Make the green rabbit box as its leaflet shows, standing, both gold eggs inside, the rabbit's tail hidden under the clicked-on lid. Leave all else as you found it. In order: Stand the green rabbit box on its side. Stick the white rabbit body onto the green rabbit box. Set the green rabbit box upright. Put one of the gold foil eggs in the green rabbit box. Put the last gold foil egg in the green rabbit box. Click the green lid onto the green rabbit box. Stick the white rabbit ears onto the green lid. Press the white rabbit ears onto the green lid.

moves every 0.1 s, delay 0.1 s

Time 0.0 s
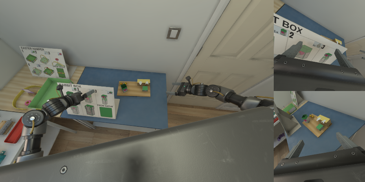C559 R566672362426553542558516580110e638599284 L416652340530556577593465489110e394632228

hold
B500500504
B500500513
B500500527
R498500500 L498500499 B500500541
B500500551
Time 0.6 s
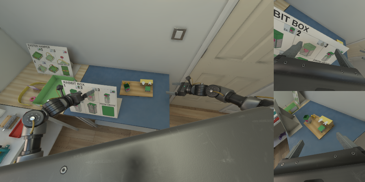C559 R566672362426553542558516580110e638599284 L415651340530556577593465489110e393632228

B500500560
R499499500 B500500568
L500500499 B500500573
R499500500 L499500499 B500500573
B500500573
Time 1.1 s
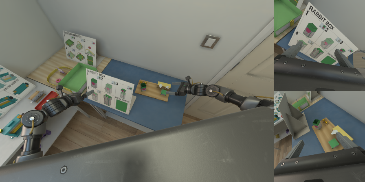C559 R566672362426553542558516580110e638599284 L415652340530556577593465489110e393632227

B500500570
B500500564
L501500500 B500500557
B500500548
R502500500 B500500535
